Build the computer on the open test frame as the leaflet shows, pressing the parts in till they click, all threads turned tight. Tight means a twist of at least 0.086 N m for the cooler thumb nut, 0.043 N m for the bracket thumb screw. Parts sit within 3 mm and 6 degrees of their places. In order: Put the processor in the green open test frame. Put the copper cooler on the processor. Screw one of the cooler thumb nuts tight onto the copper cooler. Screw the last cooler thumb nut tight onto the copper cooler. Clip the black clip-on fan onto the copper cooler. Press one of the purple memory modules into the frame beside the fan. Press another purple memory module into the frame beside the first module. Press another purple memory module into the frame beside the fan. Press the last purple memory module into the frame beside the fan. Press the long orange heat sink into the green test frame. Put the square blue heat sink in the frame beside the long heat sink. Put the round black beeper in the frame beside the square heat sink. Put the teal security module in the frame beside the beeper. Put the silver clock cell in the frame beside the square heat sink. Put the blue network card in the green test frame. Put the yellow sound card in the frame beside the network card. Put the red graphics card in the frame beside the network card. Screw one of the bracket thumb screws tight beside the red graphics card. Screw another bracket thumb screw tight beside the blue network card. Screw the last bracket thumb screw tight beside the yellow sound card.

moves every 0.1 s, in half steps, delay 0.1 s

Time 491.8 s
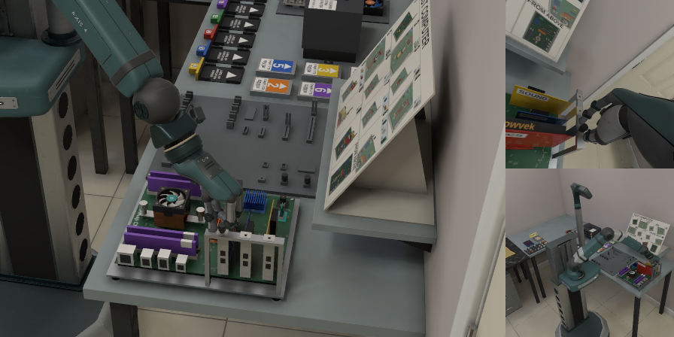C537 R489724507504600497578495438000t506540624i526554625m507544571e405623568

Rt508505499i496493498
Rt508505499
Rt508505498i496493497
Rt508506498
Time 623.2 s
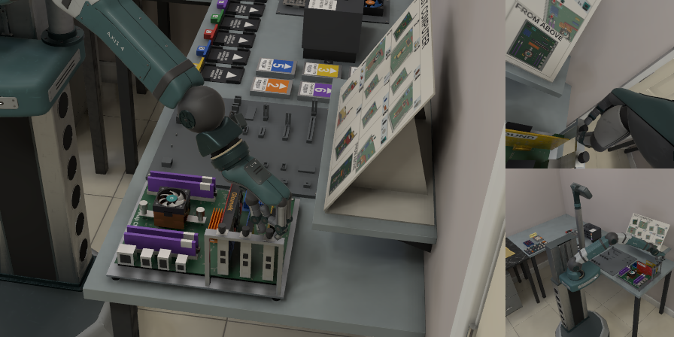C537 R509724504507600495581491442008t515530624i515562625m506545572e414636566

Rt500505500i500495500
hold
Rt500499500i501495500
Rt500499500
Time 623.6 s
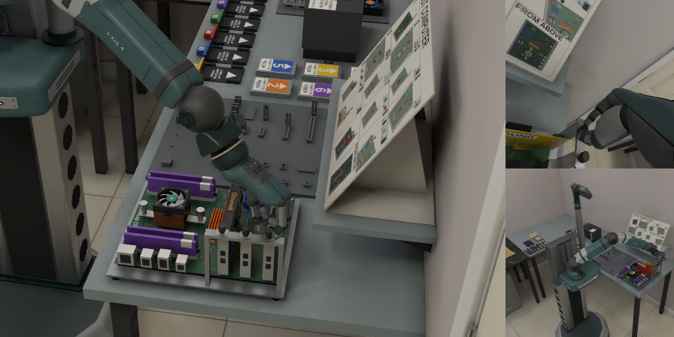C537 R509724504507600495581491442004t515531625i516557626m506544574e414636566

Rt500505499i500496499m500500499
Rt501510498i501493497m500500497
Rt501512497i502490496
Rm500500497
Rt501511497i502489497m500500497
Rm500500497
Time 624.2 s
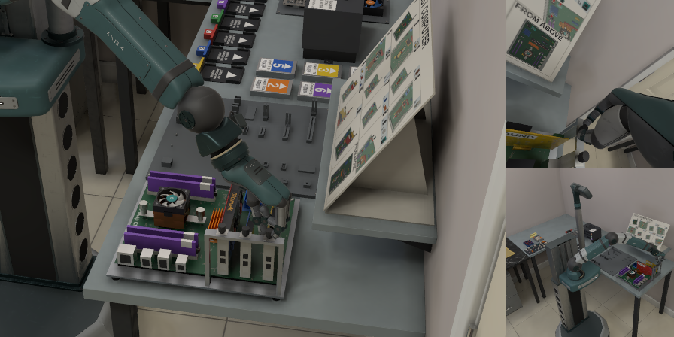C537 R509724503507600495581491442002t515534624i517557625m506544571e414636566

Rm500500497
hold
Ri501490496m500500497
hold
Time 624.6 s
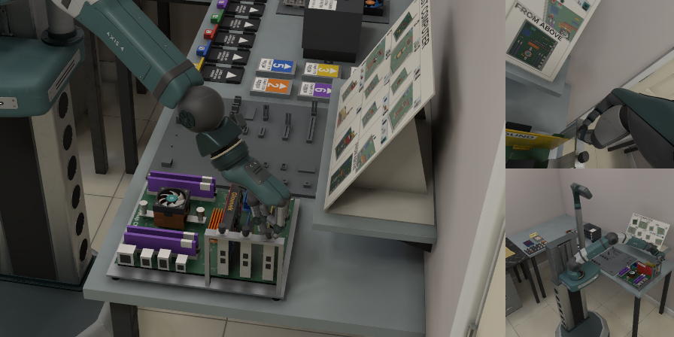C537 R509724503507600495581491442002t515534625i516556626m506544566e414636566

Rm500500497
hold
Rm500501497
hold
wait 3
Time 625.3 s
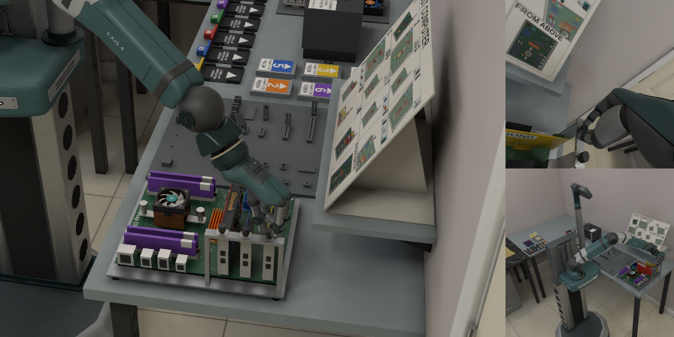C537 R509724504507600495581491442002t515534625i516556625m506545563e414636566

hold
Rt501508497i501492497m500500501
Rt500498500i500502500m500500502
Rt499495500i501505500m500500503
Rt496497500i504503500
Rt492500500i508500500m500500502
Rt490504500i510496500
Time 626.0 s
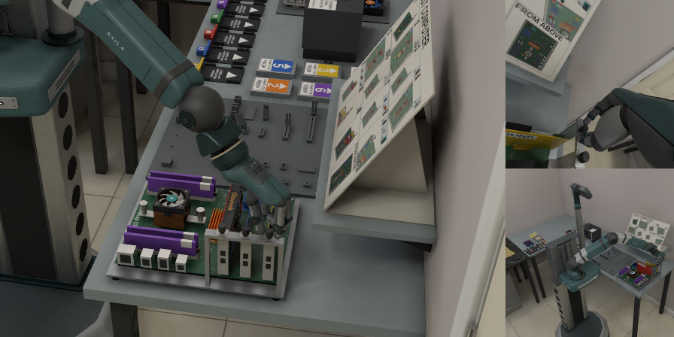C537 R509724504507600495581491442008t512530624i519560625m506545566e414636566

Rt492506500i508495500m500499502
Rt498507500i502493499
Rt505509499i496491498
Rt509511499i493488497m500500501
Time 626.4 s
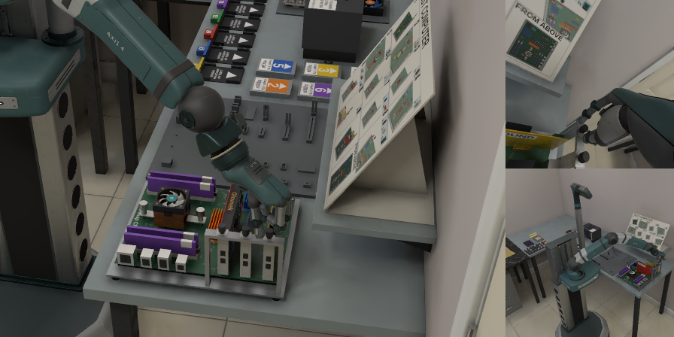C537 R509724504507600495581491442000t505538624i526552625m506544568e414636566

Rt510506500i495492498
Ri497493497
Rt509506499i497493497
Rt510507497i497493496m500500501
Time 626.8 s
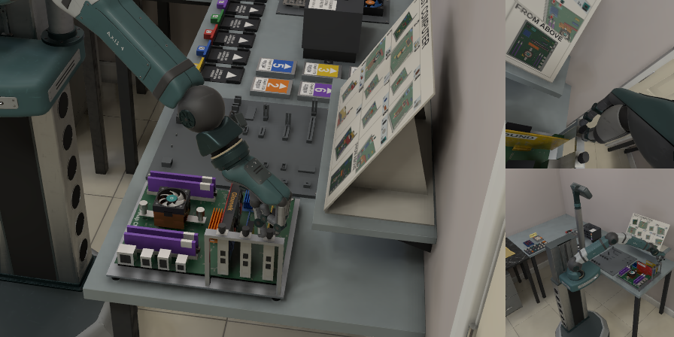C537 R509724504507600495581491442000t508537625i523553626m506544568e414636566

Rt510508497
Rt510509497i497491496
Rt509510497i496490496
Rt509511497
